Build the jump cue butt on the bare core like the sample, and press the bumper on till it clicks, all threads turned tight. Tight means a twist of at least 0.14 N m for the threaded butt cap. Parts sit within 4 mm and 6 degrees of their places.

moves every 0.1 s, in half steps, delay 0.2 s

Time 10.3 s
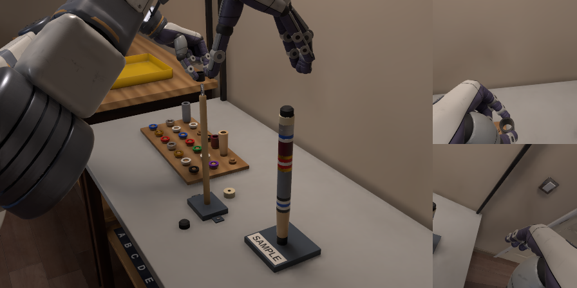C526 R510549411500600500598500519096t515488623i521606624m504606625r487607622l472604602e455543341 L486588530533587463424501435009t515470624i516437626m507455563r490457556l478458551e386575573

L503474469i501507498m500500501
L502490489l501501501
L500500500i501506498m500500502r500500501
hold
hold
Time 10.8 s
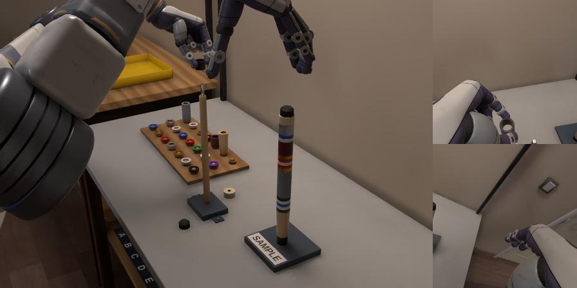C526 R510550411500600500598500519096t515488623i521606624m504606625r487607622l472604602e455543341 L487580520531587461421500438010t515471625i515438625m507455564r490457557l478459552e392571571

L504506472
L506512447
L505526443
L504536458
L501546479
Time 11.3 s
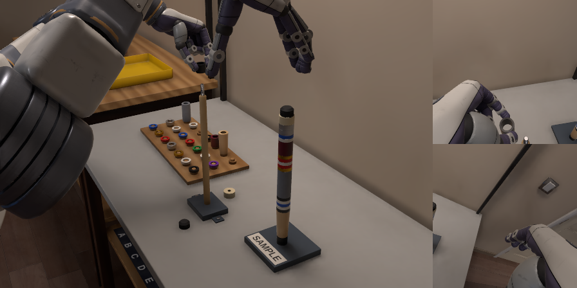C526 R510549411500600500598500519096t515488623i521606624m504606625r487607622l472604602e455543341 L487581513531587461421500438010t515471625i515437625m507455565r490458557l479459552e396571570

L501550494
L498552500
L500556500e487516507
L500578500e487524507
L500598502e487532507
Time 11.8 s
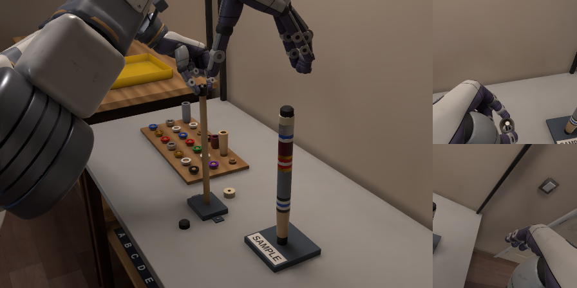C526 R510549412500600500598500519096t515488623i521606624m504606625r487607622l472604602e455543341 L487594509531587461421500438010t515471625i515437625m507455565r490458557l479459552e396575570

L500610502e489536507
L500612502e495538503
L500614502e497538503
L500614502e496534501
L500614502
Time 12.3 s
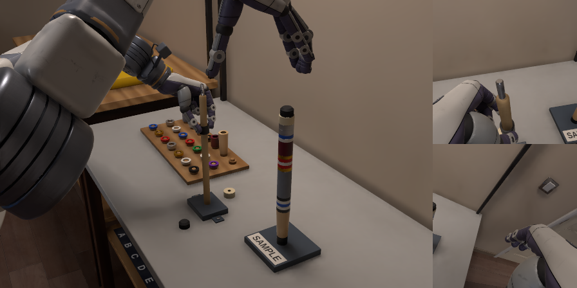C526 R509549411500600500598500519096t515488623i521606624m504606625r487607622l472604602e455543341 L488620509531587461421500438010t515471625i515438625m507455565r490458557l479459552e394584572

L500614502t500491498
L500612502t500490497i501508498
L500608502500500500500t500492498i501505499
L499592502t500491498i501506499
L499572502t500490497i501508498m500500499l500499500e509524494
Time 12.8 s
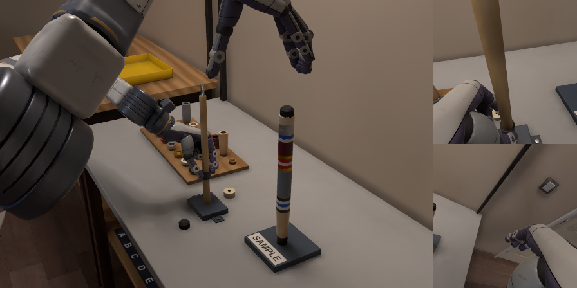C526 R510549411500600500598500519096t515488623i521606624m504606625r487607622l472604602e455543341 L488650509531587461421500439010t516471625i515438625m507455565r490458557l479459552e396595571

L500538502t500489497i501510498r500500499l500499499
L500514500t500487496i501511497m500500498
Lt500486496i502512496r500499499
Lt500485495i502513495
L500500502
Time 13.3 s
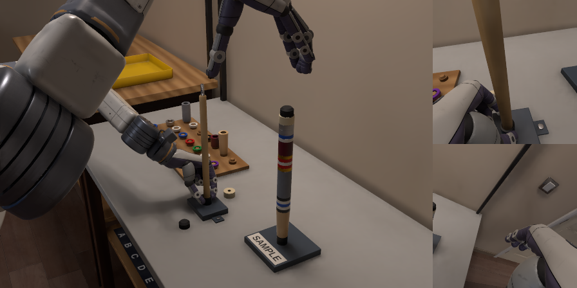C526 R510549411500600500598500519096t515488623i521606624m504606625r487607622l472604602e455543341 L487662509531587461421500439009t516470624i515438626m507455563r490458557l478458551e397598570

Lt500492498i501507498
L499500504t500500501i500500501r500501500
L494500510t500502500i500498500
L486500520t500504500i500496500
L476496538t499510499i500489499m500500502r500501502l500501501
L469488559t499510500i500487500m500503504l500500503
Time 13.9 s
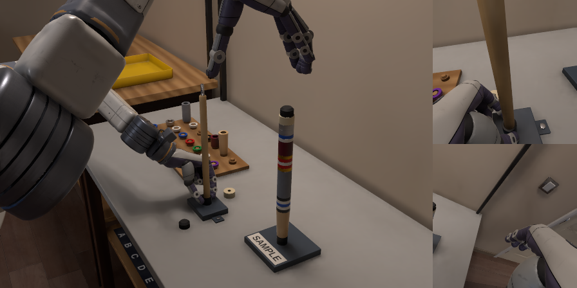C526 R510550411500600500598500519096t515488623i521606624m504606625r487607622l472604602e455543341 L486663511531587461421500438012t516473625i516436625m507455563r490458557l478458551e395598570

L479478577t499507500i499491500m500500507r500501506l500501503
L503466590t499502500i499497500m500500506l501503504
L523460597m499500506l501502505
L531460597m499500505r500500502
L533460597r500500502
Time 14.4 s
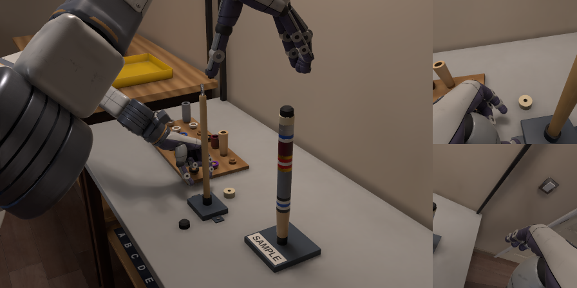C526 R509549411500600500598500519096t515488623i521606624m504606625r487607622l472604602e456543341 L484656531531587461421500439027t515482624i515424625m507456571r490459563l479461556e380592574

L533458597l500500502
L533458595r500500502e499482502
L533458595e506482501
L533464595r500501501
L532472599
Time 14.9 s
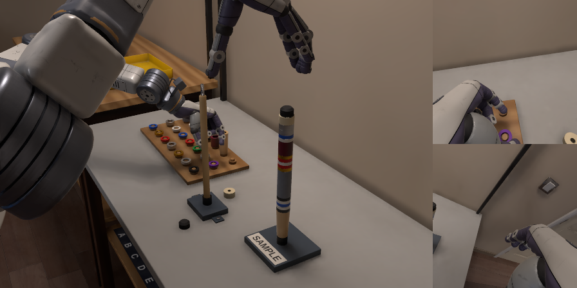C526 R510549411500600500598500519096t515488623i521606624m504606625r487607622l472604602e455543341 L493645556531587460421500439027t515482624i515424625m506456574r490459565l479461560e378588575

L525496580
L519526553
L509550522
L502552508
L498538500
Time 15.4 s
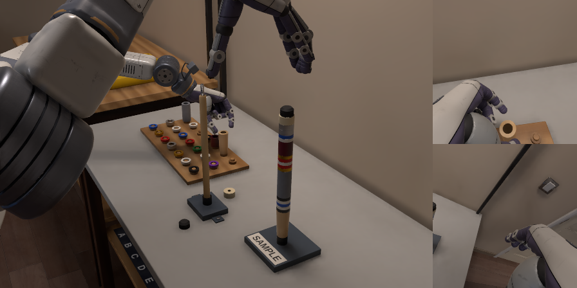C526 R510549411500600500598500519096t515488623i521606624m504606625r487607622l472604602e455543341 L499647574531587460421500439027t515482624i515424625m506456574r490460566l479461560e383589574

L498518500
L500504500
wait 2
L500502498t500494500i500506500
L500504498t500488500i500512500
Lt500488500i500512500
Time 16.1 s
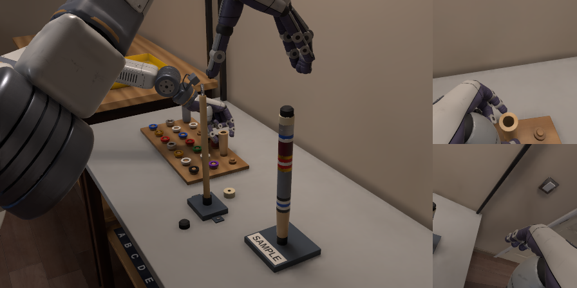C526 R510549411500600500598500519096t515488623i521606624m504606625r487607622l472604602e455543341 L499652574531587461421500439026t515482624i515424625m506456574r490460566l479461560e384590574

Lt500489500i501512500
Lt500497500i500503500
L500496500t501496498i501506498m500500499r500500499l500500499
L499472496t501490496i502511496m500500497r500500497l501500497
L499442488t501487495i502514495
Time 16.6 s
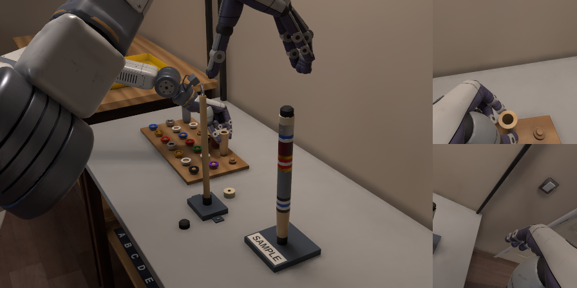C526 R510549411500600500598500519096t515488623i521606624m504606625r487607622l472604602e456543341 L499652574531587461421500439012t515472625i515434626m506456574r490460566l479461560e384590574

L494418466i502512496m500500497r500500497
L489410443t502485496i502513496m500500497r500500497l501500497e479476505
L488408433m500500497e482476502
L490410432m500500497r500500497e489480498
L488410433m500500497r500500497l500500498e496480499
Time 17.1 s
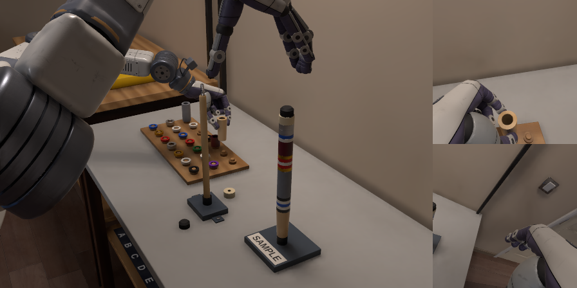C526 R510549411500600500598500519096t515488623i521606624m504606625r487607622l472604602e456543341 L497635565531587461421500438011t515472624i516436625m506456570r491460561l479461556e379585574

L488408433
L488408433m500500497r499499498l500499498
L488410431
L490410430m500500497
L490408430m500499498r500499499l500499499
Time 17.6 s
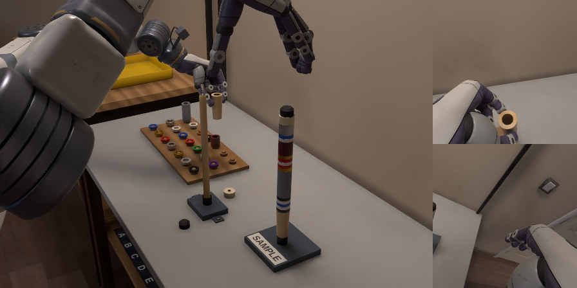C526 R510549411500600500598500519096t515488623i521606624m504606625r487607622l472604602e455543341 L494611548531587461421500438011t515472624i516436625m506456565r490460558l479460553e380580574

L488408433
L488408431
L488410431r500499499l500499499e538458487
L490412430e541450482
L488424425
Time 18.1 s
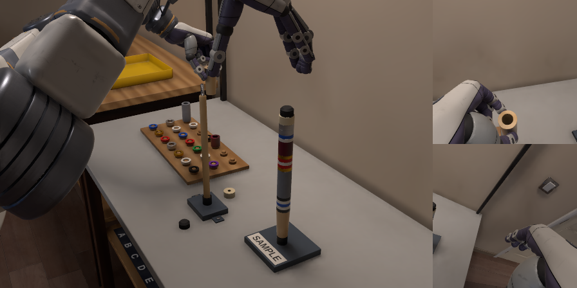C526 R510549411500600500598500519096t515488623i521606624m504606625r487607622l472604602e455543341 L491587530531587461421500438012t515472624i516436625m506455563r490459557l479459552e388572572

L488444423r499498499
L488476433
L490508451
L494516475
hold
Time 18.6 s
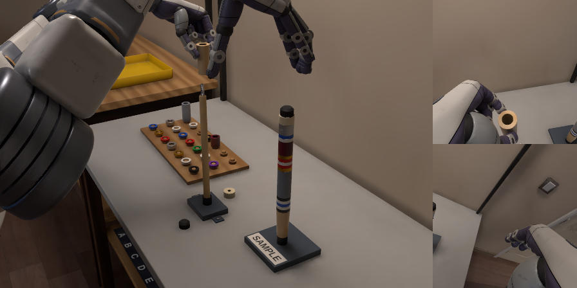C526 R510550411500600500598500519096t515488623i521606624m504606625r487607622l472604602e456543341 L488573511531587461421500438012t515472624i516436625m506455563r490457556l478458551e397564568

L500502500
hold
hold
L502520500
L502540500
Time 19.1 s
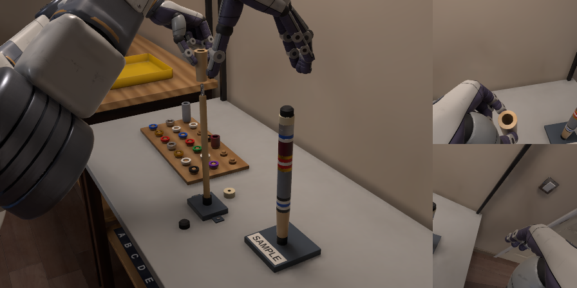C526 R510549411500600500598500519096t515488623i521606624m504606625r487607622l472604602e455543341 L487575509531587461421500439012t515472624i516436625m506455563r489457555l478458551e397564568

L500550500
L500552500
L500566500e488522509
L500582500e486524510
L500600500
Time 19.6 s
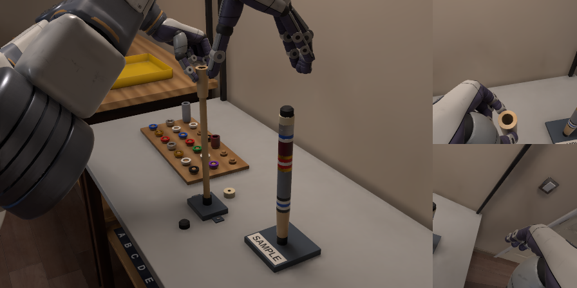C526 R510549411500600500598500519096t515488623i521606624m504606625r487607622l472604602e455543341 L487588509531587461421500439012t515472624i516436625m506455563r489457555l478458551e396569570

L500610500t503486496i501513496
L500614502
L500616502
L500614502e499534502
L500616500e502532501
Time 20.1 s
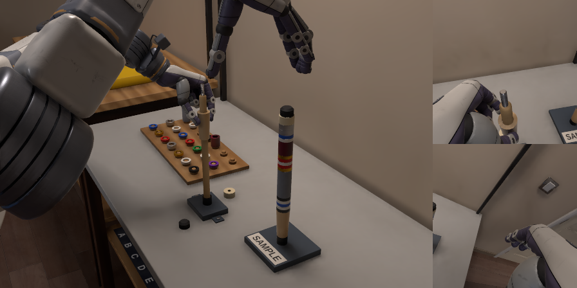C526 R510549411500600500598500519096t515488623i521606624m504606625r487607622l472604602e456543341 L487616509531587461421500439012t516472624i515436625m506455563r489457556l478458551e393579572

L500612500e508534500
L500612500e511538495
L500592500
L500570500
L500538500
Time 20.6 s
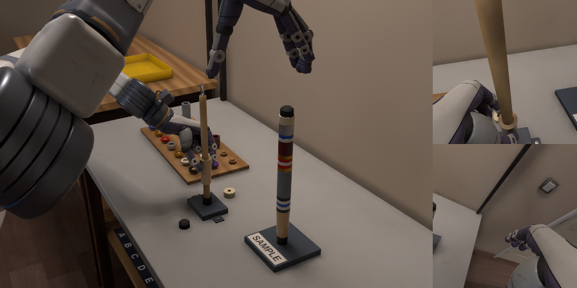C526 R510549412500600500598500519096t515488623i521606624m504606625r487607622l472604602e455543341 L487644509531587461421500439012t516472624i515436625m506455563r489457556l478458551e395588571

L500514500
Lt501485496
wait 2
L500500502t500492499i501507499
L497500505t501500500i500501500
L491500512t500502500i500498500
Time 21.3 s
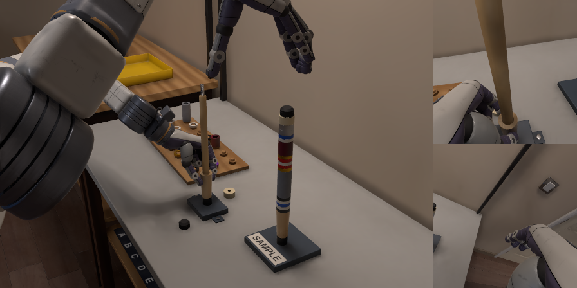C526 R510549411500600500598500519096t515488623i521606624m504606625r487607622l472604602e455543341 L487649509531587461421500439012t516472624i515436625m506455563r489457556l478458551e396590571

L483500525t500504500i500496500
L471496542t499508500i500491500m500500502r500501502l500501501
L464496558t499507500i500491500m500503504r501504503l501503503
L469500579m500502507r500501505l500501504
L479508593m500501508r500501504l501501503
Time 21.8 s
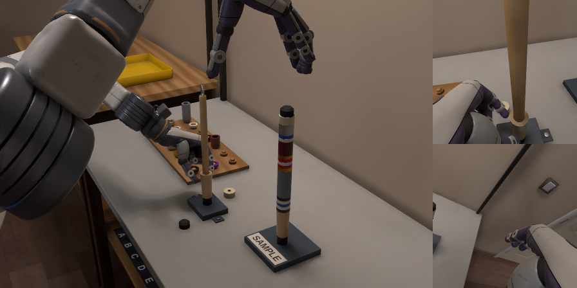C526 R510550411500600500598500519096t515488623i521606624m504606625r487607622l472604602e455543341 L483649516531587461421500438021t516478624i515429625m506455564r490457556l478459551e385590574

L487514600r500500507l500499504
L490518599t499500500m500499504r500501505l501501504
L492532590r500500504l501501504
L495546575m500500502r500500502
L496552546m500500501
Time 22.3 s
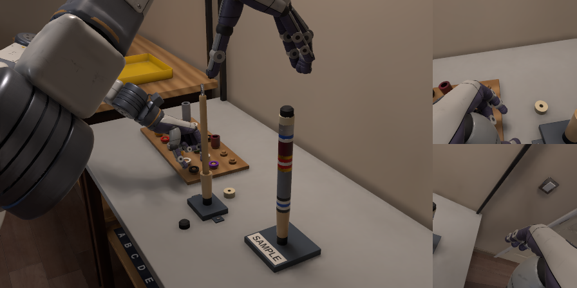C526 R510549411500600500598500519096t515488623i521606624m504606625r487607622l472604602e456543341 L478652540531587461421500439026t515482624i515425625m506457573r490460565l479461558e369588575

L499548521
L499530504
hold
hold
hold
